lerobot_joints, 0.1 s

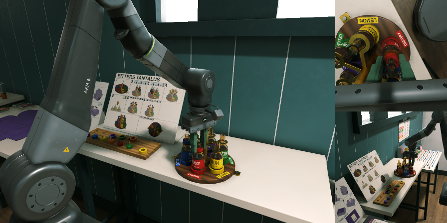R joints 15 34 91 0 55 101, 494 -185 109, 0 0 -100, -90 44 0, 29. Torso joints 476. Base. Camera -147 -441 494, 81 47 -35, 49 -87 -2
{"j1.pos": 15.1, "j2.pos": 34.1, "j3.pos": 90.8, "j4.pos": 0.1, "j5.pos": 55.1, "j6.pos": 101.0, "grip.pos": 26, "t1.pos": 476.0, "forward.pos": 0.0, "left.pos": 0.0, "turn_left.pos": 0.0}

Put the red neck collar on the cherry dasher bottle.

{"j1.pos": 15.1, "j2.pos": 34.1, "j3.pos": 90.8, "j4.pos": 0.1, "j5.pos": 55.2, "j6.pos": 101.0, "grip.pos": 39, "t1.pos": 476.0, "forward.pos": -0.2, "left.pos": 0.1, "turn_left.pos": 0.0}
